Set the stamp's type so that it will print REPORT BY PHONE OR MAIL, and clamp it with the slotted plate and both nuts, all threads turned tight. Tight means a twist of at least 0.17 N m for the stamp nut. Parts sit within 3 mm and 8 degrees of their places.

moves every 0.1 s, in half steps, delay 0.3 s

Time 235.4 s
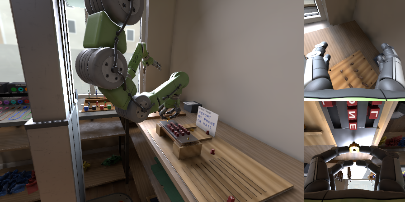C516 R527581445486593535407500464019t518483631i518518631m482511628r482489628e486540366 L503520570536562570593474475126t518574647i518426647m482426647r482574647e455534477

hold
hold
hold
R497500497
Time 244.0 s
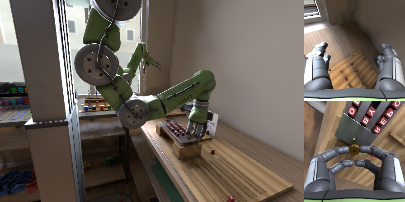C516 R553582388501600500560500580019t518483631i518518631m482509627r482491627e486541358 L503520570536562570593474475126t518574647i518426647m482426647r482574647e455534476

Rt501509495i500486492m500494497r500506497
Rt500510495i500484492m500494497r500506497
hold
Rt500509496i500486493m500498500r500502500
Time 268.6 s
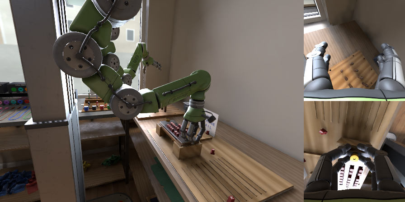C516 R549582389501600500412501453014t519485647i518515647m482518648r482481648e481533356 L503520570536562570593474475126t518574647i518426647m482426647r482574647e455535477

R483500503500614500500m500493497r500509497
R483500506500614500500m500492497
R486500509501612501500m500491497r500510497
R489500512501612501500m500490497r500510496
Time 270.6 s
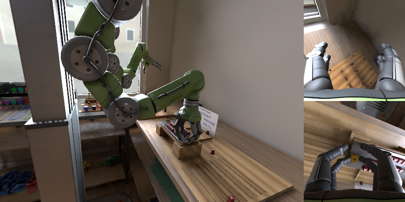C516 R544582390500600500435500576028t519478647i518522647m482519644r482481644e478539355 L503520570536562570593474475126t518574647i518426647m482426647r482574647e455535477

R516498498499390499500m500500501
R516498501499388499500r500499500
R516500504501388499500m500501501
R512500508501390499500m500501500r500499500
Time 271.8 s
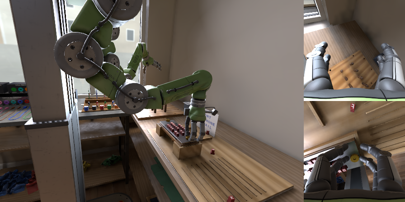C516 R552582394500600499515499401028t519478647i518522647m482522646r482478647e484529358 L503520570536562570593474475126t518574647i518426647m482426647r482574647e455535477

R500500497
hold
Rt500503500i500497500m500498500r500504500
Rt500505500i500495500m500495500r500506500
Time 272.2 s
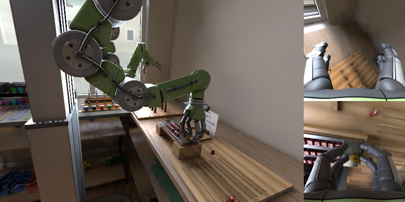C516 R551582395500600499552500414028t519478647i518522647m482522646r482478647e484527358 L503520570536562570593474475126t518574647i518426647m482426647r482574647e455535477

Rt500505500i500495500
R499498499501502499500t500504500i500495500m500495500r500501500
R500498497501504499500t500502499i500497499m500497499r500505498
R500500494500516500500t500507497i500489496m500488496r500514495
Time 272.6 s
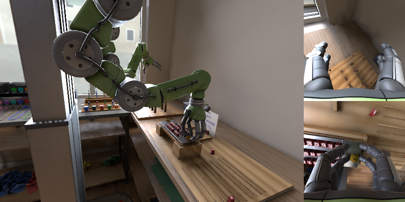C516 R551582395500600500551500414022t519482647i518519647m482519647r482481647e484527358 L503520570536562570593474475126t518574647i518426647m482426647r482574647e455535477

R501500493500534500500t500512494i500482491m500479491r500523490
R503500489500568500500t500515493i500479489m500475488r500527487
R502498483501596501500t500510495i500486493
R500498480501610501500t500504498i500494497m500480491r500522490
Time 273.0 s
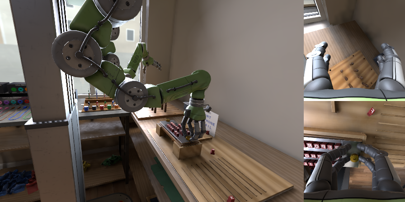C516 R551582395500600500544500410007t519488645i518511644m482518646r482482647e484528358 L503520570536562570593474475126t518574647i518426647m482426647r482574647e455535477

R494498480500612500500t500497501i500504502m500490496r500512496
R493498482500612500500t500492503i500511504m500497499r500505498
R488498483500612500500i500510504
R486498486500612500500t500501500i500498500m500487496r500514495
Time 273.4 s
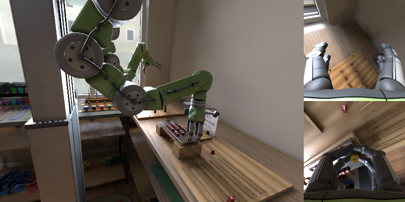C516 R551583392500600500485500401000t519493642i518504641m482517646r482483646e483530357 L503520570536562570593474475126t518574647i518426647m482426647r482574647e455535477

R484500490500612500500t500511495i500485493m500478491r500524490
R484498493500612503500t500514493i500480490m500474488r500527487
R482498496500614503500t500509495i500487493
R482498499500612500500t500501500i500498500m500483494r500517493
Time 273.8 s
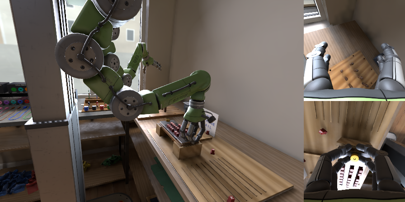C516 R549582389501600500412501453006t519488644i518510644m482518646r482482647e481534356 L503520570536562570593474475126t518574647i518426647m482426647r482574647e455535477

R482498505500612500500t500493503i500508504m500494498r500507498
R483498506501612501500t500492503i500511504m500496499r500504499
R486498509501614501500i500509503
R489500512500612500500t500503499i500496498m500487495r500514495e501508501
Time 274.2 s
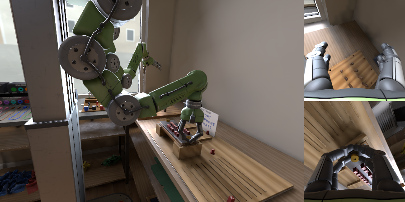C516 R546582389501600500406501534000t519492643i518505642m482518646r482483646e479537355 L503520570536562570593474475126t518574647i518426647m482426647r482574647e455535477

R492500514500606500500t500512495i500484492m500477490r500524489
R495498509501568501500t500514494i500481490m500474488r500527487
Ri500487494
Rt500501500i500499500m500484494r500518493
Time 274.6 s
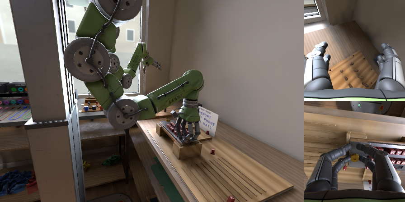C516 R543582391500600499461501592006t519488644i518510644m482518646r482483647e478540355 L503520570536562570593474475126t518574647i518426647m482426647r482574647e455535477

Rt500493503i500508504m500494498r500507498
Rt500492503i500511504m500497499r500505499
Rt500492502i500511504m500498499r500503499
R500500497500494500500t500492502i500510503m500501500r500499500
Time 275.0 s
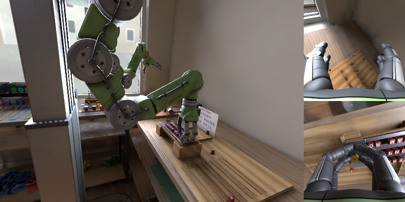C516 R543582392500600500481500598000t519492643i518505641m482518646r482483646e478541355 L503520570536562570593474475126t518574647i518426647m482426647r482574647e455535477

R500500494500478500500t500493501i500509502m500503500r500496500
R501500493500458500500t500495501
R503500489501428499500i500503500r500497499
R507498484501404499500
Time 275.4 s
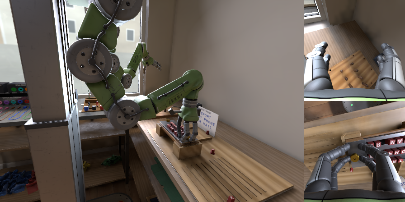C516 R543582392500600500477500597020t519481646i518517646m482520646r482481647e479541355 L503520570536562570593474475126t518574647i518426647m482426647r482574647e455535477

R510498484499392499500r500499500
R511498488499390499500
R515500493500388500500
R517500494500388500500
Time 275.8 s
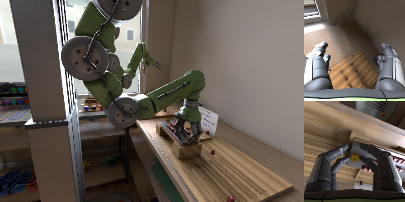C516 R544582390500600500428500569028t519478647i518522646m482522646r482478646e478539355 L503520570536562570593474475126t518574647i518426647m482426647r482574647e455535477

R516498498501388499500
R514498503501388499500
R513500504500390497500
R513500507500390497500
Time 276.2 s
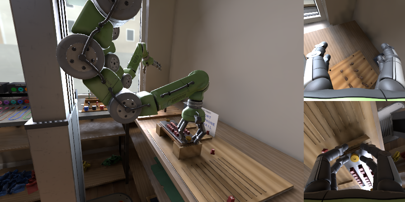C516 R547582389499600500400499504028t519478647i518522646m482522646r482478647e480536355 L503520570536562570593474475126t518574647i518426647m482426647r482574647e455535477

R512498511500388500500
R509498514500388500500
R503498514501388499500
R500500514501390499500
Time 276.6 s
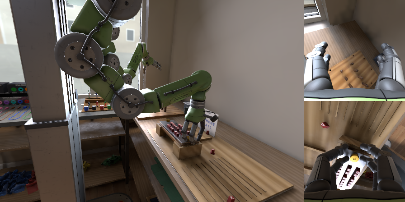C516 R550583390500600500437500422028t519478647i518522646m482522646r482478647e482533356 L503520570536562570593474475126t518574647i518426647m482426647r482574647e455535477

R497498514501390499500
R493498513500396500500
R495500509500434500500
R499500501
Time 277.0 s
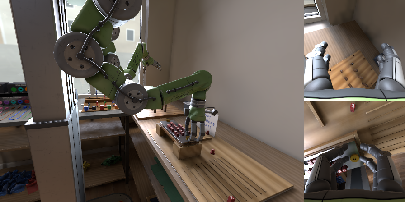C516 R552582394500600500514500401028t519478647i518522646m482522646r482478647e484529357 L503520570536562570593474475126t518574647i518426647m482426647r482574647e455535477

R500498497501496499500
hold
hold
R497500497500502500500t500503500i500498500m500498500r500503500
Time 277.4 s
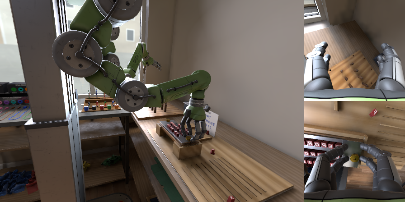C516 R551582396500600500552500414028t519478647i518522646m482522646r482478647e484527358 L503520570536562570593474475126t518574647i518426647m482426647r482574647e455535477

R498500496500504500500t500505500i500495500m500495500r500505500
R500500497t500505500r500505500
R500500497500504500500t500504500i500495500m500495500r500502500
R500500497500516500500t500502499i500498499m500497499r500504498
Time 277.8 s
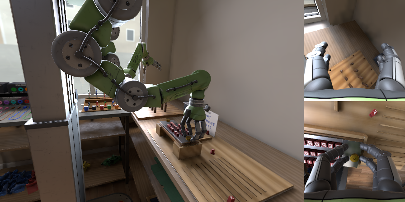C516 R551582395500600500551500414025t519480647i518521646m482521646r482479647e484527358 L503520570536562570593474475126t518574647i518426647m482426647r482574647e455535477

R501498493500534500500t500507497i500490496m500489496r500513495
R503498489500566500500t500512494i500482492m500480491r500522491
R502498483500596500500t500515493i500479490m500475488r500527488
R500498480500610500500t500510495r500526488
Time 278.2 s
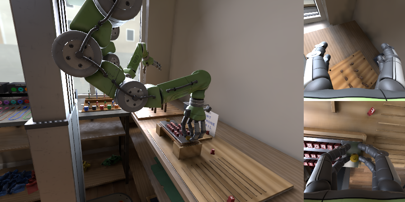C516 R551582395500600500543500410015t519485646i518515646m482519647r482481647e484528358 L503520570536562570593474475126t518574647i518426647m482426647r482574647e455535477

R495498482500612500500t500505498i500493497m500479491r500522491
R493498482500612500500t500497501i500503501m500489496r500512495
R488498483500612500500t500492503i500511504m500497499r500504499
R486498486500612500500
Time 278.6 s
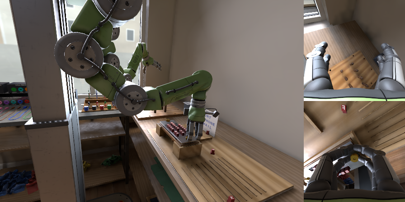C516 R551582392500600500485500401000t519493642i518504641m482517646r482483646e483530357 L503520570536562570593474475126t518574647i518426647m482426647r482574647e455535477

R484500490501612501500t500498501i500504502m500493498r500509498
R483500492501614501500t500508496i500489495m500482493r500519492
R482500496500612503500t500515493i500480490m500474488r500526487
R482500499499612501500t500512495r500526488e491508497
